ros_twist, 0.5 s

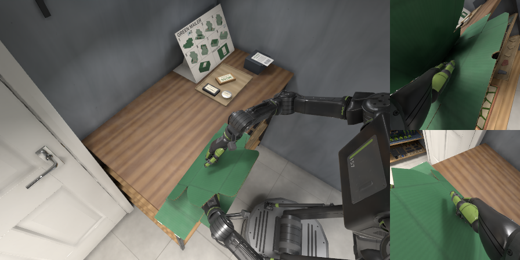R 496 -21 955, -36 25 -90, 93 7 -35, 0, tips 65 96 80, 23 68 98, 5 69 103, -13 65 98, -30 58 85. L 516 94 823, 16 -20 -97, -51 82 -26, 30, tips 56 -104 74, 27 -144 97, 5 -154 101, -18 -144 98, -40 -123 85. Base. Camera 487 401 1770, 17 -55 -82, -96 -29 0

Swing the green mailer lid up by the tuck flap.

right_twist: {linear: {x: -0.001, y: 0.002, z: 0.000}, angular: {x: 0.00, y: 0.00, z: 0.00}}
right_gripper: {position: 0.000}
right_thumb: {thumb_x: 0.000, thumb_y: 0.000, thumb_z: 0.000}
right_index: {index_x: 0.000, index_y: 0.000, index_z: 0.000}
right_middle: {middle_x: 0.002, middle_y: 0.002, middle_z: 0.003}
right_ring: {ring_x: 0.000, ring_y: 0.000, ring_z: 0.000}
right_little: {little_x: 0.000, little_y: 0.000, little_z: 0.000}
left_twist: {linear: {x: 0.001, y: 0.000, z: -0.001}, angular: {x: 0.00, y: 0.00, z: 0.00}}
left_gripper: {position: 0.015}
left_thumb: {thumb_x: 0.000, thumb_y: 0.000, thumb_z: 0.000}
left_index: {index_x: 0.000, index_y: 0.000, index_z: 0.000}
left_middle: {middle_x: 0.000, middle_y: 0.000, middle_z: 0.000}
left_ring: {ring_x: 0.002, ring_y: 0.000, ring_z: -0.001}
left_little: {little_x: 0.000, little_y: 0.000, little_z: 0.000}
cmd_vel: {linear: {x: 0.000, y: 0.000}, angular: {z: 0.000}}
